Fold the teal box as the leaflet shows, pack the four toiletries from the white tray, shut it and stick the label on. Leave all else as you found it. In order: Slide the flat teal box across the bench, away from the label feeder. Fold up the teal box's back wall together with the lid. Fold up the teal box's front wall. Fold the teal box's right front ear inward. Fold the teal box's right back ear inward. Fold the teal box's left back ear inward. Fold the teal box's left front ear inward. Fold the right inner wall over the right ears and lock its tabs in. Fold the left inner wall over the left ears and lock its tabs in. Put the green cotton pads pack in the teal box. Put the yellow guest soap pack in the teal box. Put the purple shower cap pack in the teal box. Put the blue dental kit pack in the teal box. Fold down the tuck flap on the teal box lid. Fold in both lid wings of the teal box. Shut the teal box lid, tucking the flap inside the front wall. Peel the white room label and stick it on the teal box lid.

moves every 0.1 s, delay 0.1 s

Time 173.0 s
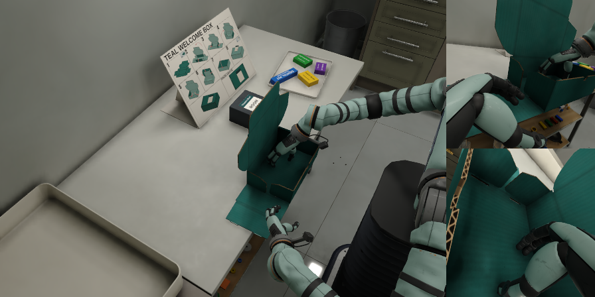C547 R545746468496600508407499463051t511506604i518570605m503571605e628721512 L544741408554549569574511434057t513496605i518426606m504426605e586716313

L515505476510488489500
L510515484510488490500
L505525492510488490500
L502531498510489490500
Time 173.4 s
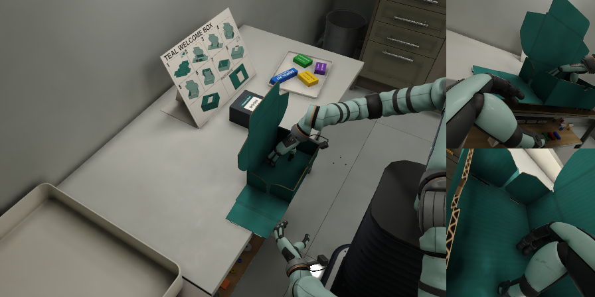C547 R545746468496600508407499463051t511507604i518570605m503571605e628721512 L549745399545530584587508451057t513496605i518426606m504426605e606721310

L501534501510489490500
L501535501509488490500
L501527501507491492500e520520524
L501512502503496497500
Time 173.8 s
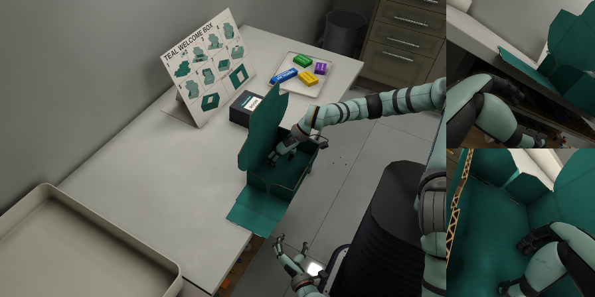C547 R545746468496600508407499463051t511507604i518570605m503571605e628721512 L549760398533510594594501467057t513496605i518426606m504426605e618733320

hold
hold
hold
L490497506
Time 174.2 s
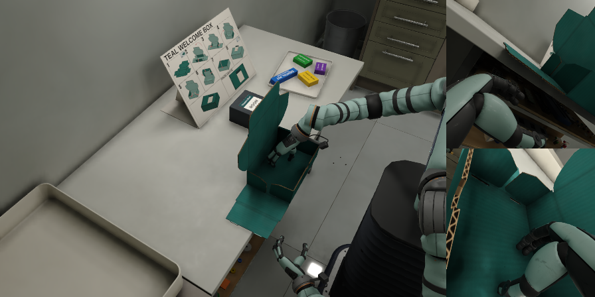C547 R545746468496600508407499463051t511507604i518570605m503571605e628721512 L549761399531508595595500469057t513496605i518426606m504426605e620735323

L481495511
L480493512
L482490510
L488482505
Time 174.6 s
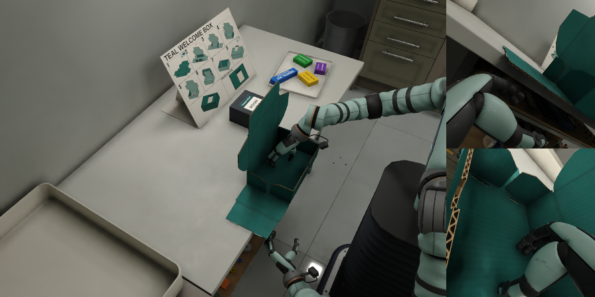C547 R545746468496600508407499463051t511507604i518570605m503571605e628721512 L543760402532508595595500468057t513496605i518426606m504426605e614736325

L493474499498501500500
L494471497495504502500
L493471497492507504500
L490476499490510506500
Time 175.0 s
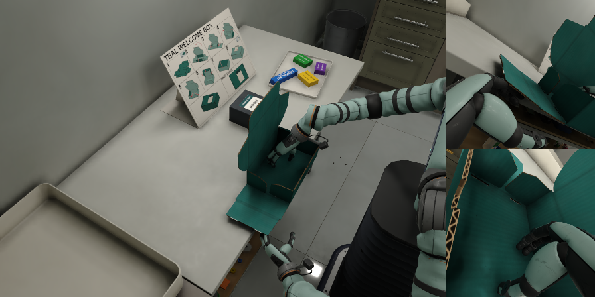C547 R545746468496600508407499463051t511507604i518570605m503571605e628721512 L538749402535514592593501464057t513496605i518426606m504426605e608732320

L489480500490512507500
L489483500491513509500
L489484501492513510500
L489485502493513510500i500498499
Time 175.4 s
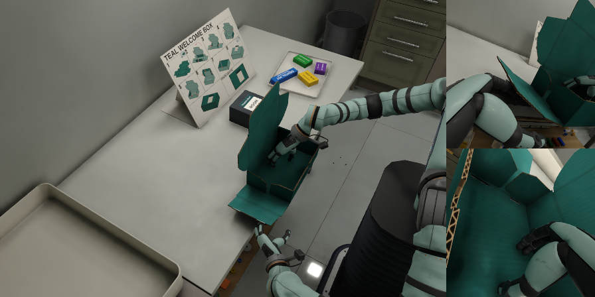C547 R545746468496600508407499463051t511507604i518570605m503571605e628721512 L535742401547530583586504450057t513496605i517427606m504426605e595722314

L490486503495513511500
L490487503495513511500
L490487503495513511500i501497500
L491488505497513511500
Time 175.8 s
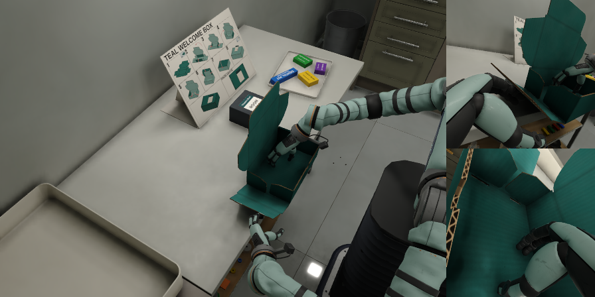C547 R545746468496600508407499463051t511507604i518570605m503571605e628721512 L530736401557547567571512431057t513496605i517426605m504426605e583717315

L492488506498513512500
L492489507499513512500
L492489508500513512500
L493489509501513513500
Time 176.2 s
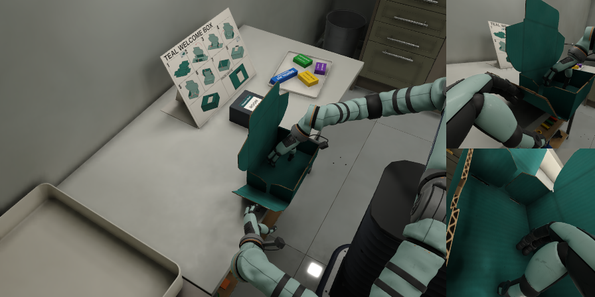C547 R545746468496600508407499463051t511506604i518570605m503571605e628721512 L526732403560559554553522418058t513496605i518425605m504426605e573714320

L494489510502513513500
L494490510502512512500i501500500
L494490510502512513500
L496490512503511514500
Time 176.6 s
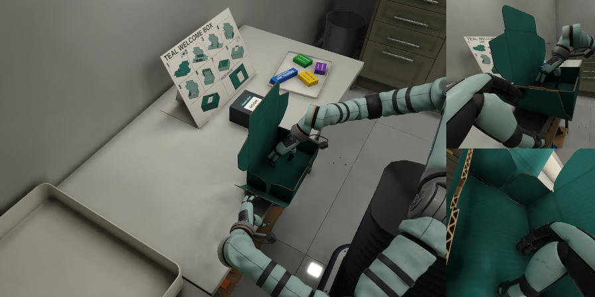C547 R545746468496600508407499463051t511506604i518570605m503571605e628721512 L523728406557569545531532411057t513496605i518425605m504426605e565713327

L497491514505509514500
L499491515506507515500i500499500
L500491515506506515500
L503492516507506515500i499499500
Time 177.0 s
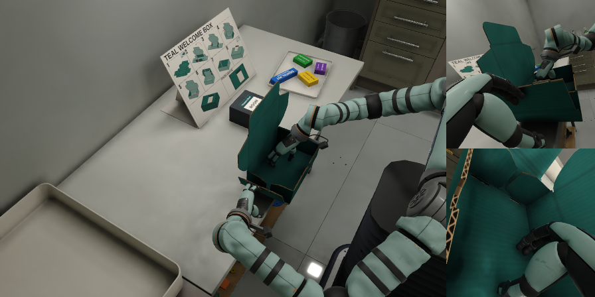C547 R545746468496600508407499463051t511506604i518570605m503571605e628721512 L521725412546578543510544411057t513496605i519426605m504426605e561713333

L505492518508506515500
L506493519509505514500
L508495519510504513500
L509496519511504514500i500498500
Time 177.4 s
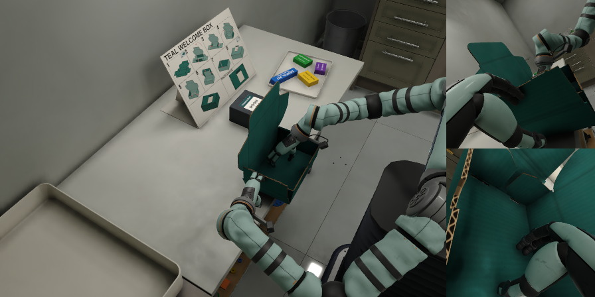C547 R545746468496600508407499463051t511506604i518570605m503571605e628721512 L523722420532580550492555417057t513496605i518426605m504426605e561717338

L509498520510505514500
L508499521509505514500
L509501521509504514500
L510504521506504511500
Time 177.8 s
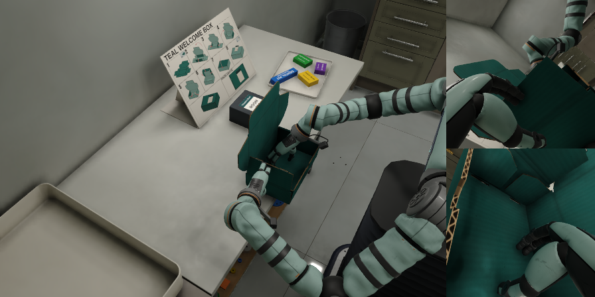C547 R545746468496600508407499463051t511506604i518570605m503571605e628721512 L526721428519578560473563427057t513496605i518425605m504426605e563724344

L510508520502504509500
L509512519499503508500
L508516517497501507500
L507519513496500507500i500501500
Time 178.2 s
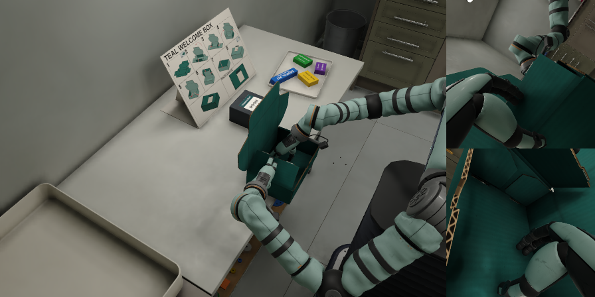C547 R545746468496600508407499463051t511506604i518570605m503571605e628721512 L530726437511578562461561431058t513496605i518423605m504426605e565728350

L506520510495498507500i500503501
L504512506496498505500
L501504502i500504501
Li500504500
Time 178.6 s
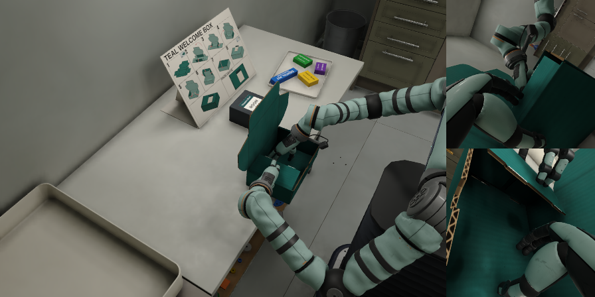C547 R545746468496600508407499463051t511507604i518570605m503571605e628721512 L532732440503582558457553427058t513496605i517424606m504426605e567731352

hold
Li501504500
Li501504500
hold
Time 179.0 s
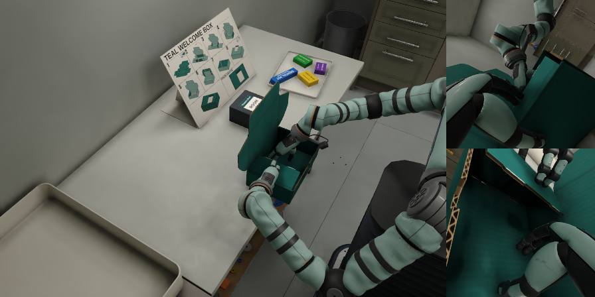C547 R545746468496600508407499463051t511507604i518570605m503571605e628721512 L532733440503582558457553427058t513496605i518425606m504426605e567731352

hold
hold
hold
L501502505496500502500t500497500i500505500m500504500
L501505509492500504500t500492500i500510500m500510500
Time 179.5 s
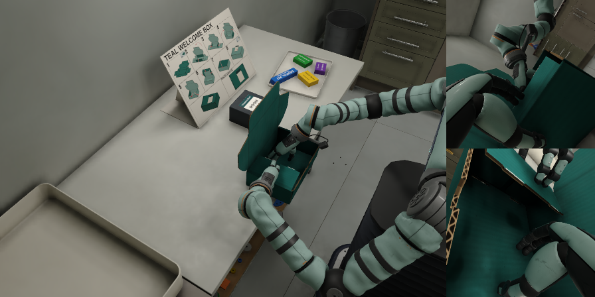C547 R545746468496600508407499463051t511507604i518570605m503571605e628721512 L532732440503582558457553427057t513496605i518426605m504426605e567731352

L500507508488500507500t500489500i499500500m500512500
L499509504486500508500t499494500i499497500m500511500
L500510503485500509500t500498500i499502500m500498500
L500511502484500509500t500497500i500506500m500497500
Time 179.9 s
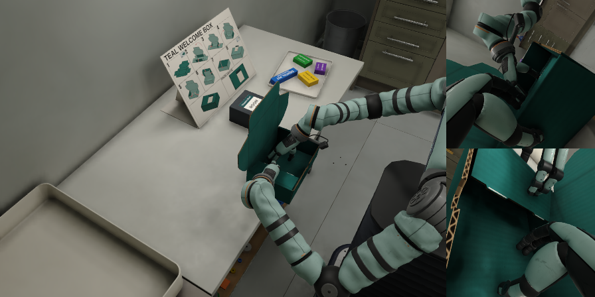C547 R545746468496600508407499463051t511507604i517570605m503571605e628721512 L531736441496590544453537420045t513490605i518428606m504435606e563728353

L499511500483500508500
L498509499484500507500t500495499i500507499m500503499
L498508498488500505500t500495499i500506499m500504499
L498507496491500504500t500495499i500505499m500505499
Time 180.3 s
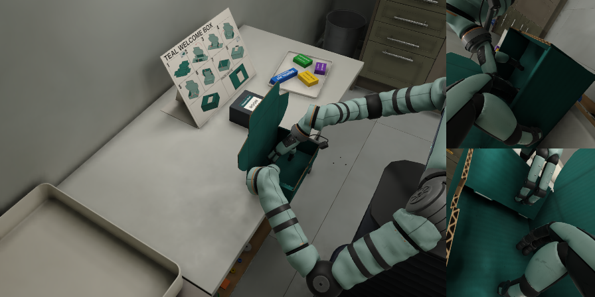C547 R545746468496600508407499463051t511507604i518570605m503571605e628721512 L531740441484596521450511414041t513487605i517434605m504433605e558722354

L499505497494500503500t500496500i500504500m500504500
Lt500496500i500504500m500503500
L500501500t500496499i500505500m500503500
R500499501500500500500 L500499501t500495499i500506500m500504500
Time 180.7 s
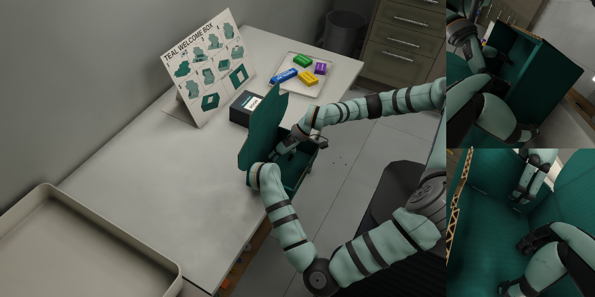C547 R545746468496600508407499463051t511507604i518570605m503571605e628721512 L530743439480597512450501413030t513481604i517438604m504438605e556721354

Lt500494499i500506500m500504500
Lt500494499i500506499m500504499
Lt500492499i500506499m500504500
Lt500491498i500507498m500504499
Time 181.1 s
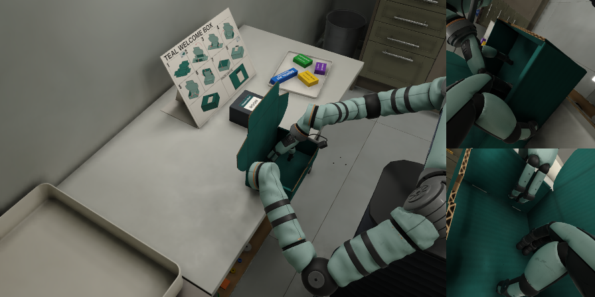C547 R545746468496600508407499463051t513507605i518571605m503571605e628721512 L530743439480597512450500413023t513478603i517442605m504442605e556720354

Li500507499
R503504501t500499500i500501500m500501500 L502502499498500501500t500499500i500502500m500501500
R504508502499500502500 L502505497496500501500t500500501i500501500
R504510502 L502505497497501501500t501500500
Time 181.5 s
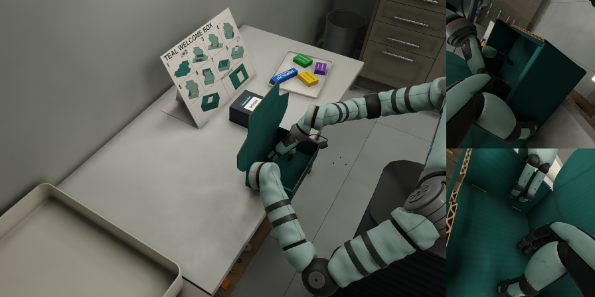C547 R545746468496600508407499463051t512508605i518571605m503571605e628721512 L530743439479597511450499413022t513477604i517442605m503443605e556720353

Lt501500500i501502500m500501500
Rt501496500 L499504499499500500500t501501500i501502500
hold
R501510503t502495500
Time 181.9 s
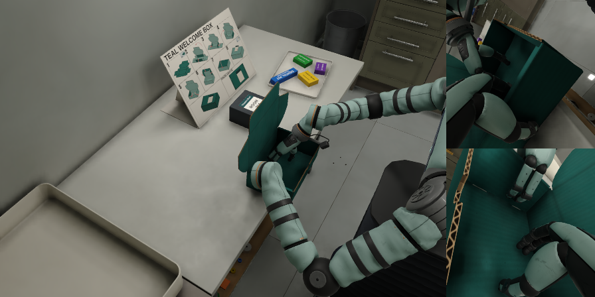C547 R546746468496600507407499463050t512509604i518572605m503572605e629722512 L531743438479597509450497414024t513479604i517441605m503442605e556720354

R501510503t502495501 Lt501489497i500509498m500504499
Rt502494501 L498503498t502478493i500516496m501508498
Rt502493501 L498502498
Ri500501501 Lt502479492i500517495m501509497
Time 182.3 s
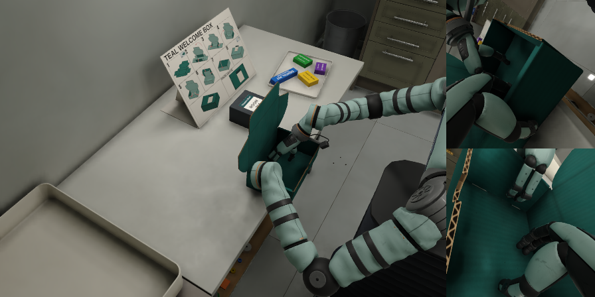C547 R546746468495600507407498463050t512509604i518572605m503572605e629722512 L530743438479597509450497414021t513476604i517443605m503443604e556720353

Rt502492501 Lt501479492
Lt501478491i499518494m500510497
Rt502492501 L499502499501500499500t502478491
Rt502491501 L499501499504500497500t502475490i500517494m500509498
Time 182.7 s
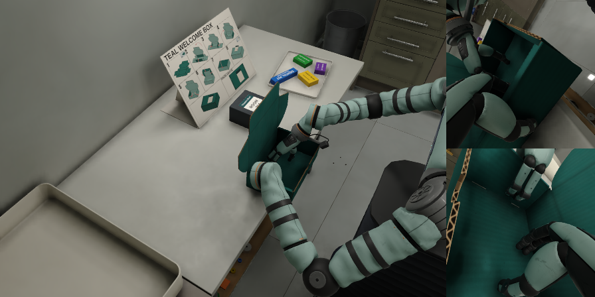C547 R546746468495600507407498463050t512509604i518571606m503572605e629722512 L530743438479597509450497414015t514474603i517446604m504446603e556720353

L500500500506500496500t503475489i500516494
Rt502491500 L501500501507500496500
Ri500502499 L501499501507500496500t503477489i499515494m500507498
L500498501507500496500t503477489m500508497
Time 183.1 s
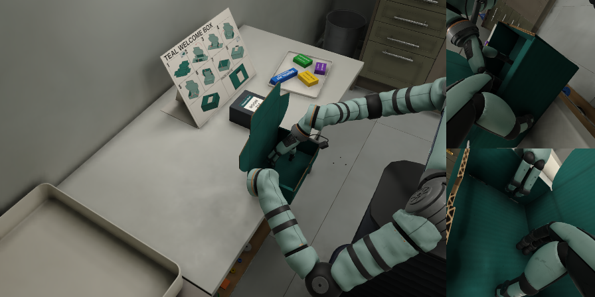C547 R545746468495600507407498463057t512502605i517571606m503572605e629722513 L530744437484597517450507414004t513468602i517452603m503451603e558722352

Rt503502500i500502500 L499498501507500496500t503476488i500518492m501510496
Rt503505500 L499498500507500496500t504474486i500519491m501511495
Rt503508500 L500498501505500497500t504473486i500520491m501512495
Rt503509500i501501500 L500498501t504472485i500521490m500513494
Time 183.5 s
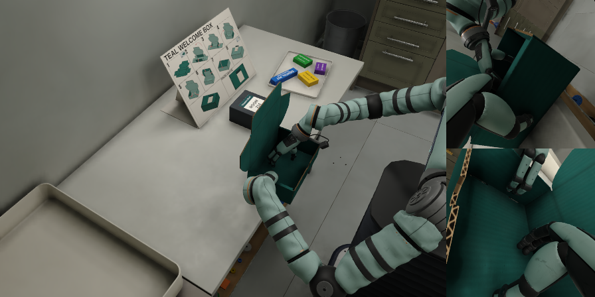C547 R546746468495600507407498463062t512497604i517572605m503572605e629722513 L530743437490596527451519415003t513467602i516452604m504451604e561724350

Rt503511500 Lt505471484i500521489
Rt503512500 Lt505470483i499522488
Rt503513500
Rt503514500i501499501 L500498501500500504500t504475487i499518491m501511494
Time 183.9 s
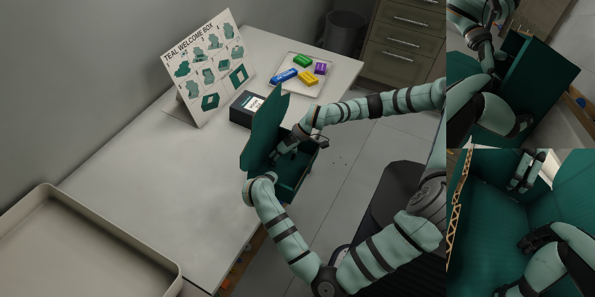C547 R546746469495600507407498463061t513499604i517574605m503572605e629722513 L530743437491595529451521415003t513468602i517453604m503452605e561725350

Rt503516500i501498501 L500498502500499510500t503480491i499514493m501509495
Rt503517500i501497501 L500498502500498513500t502483493i499512495m501507496
Rt502516500 L501498502500498514500t502486495i499510496m501506497
Rt502515500i501496501 L501498502500499514500t502487496i500508497e510509499
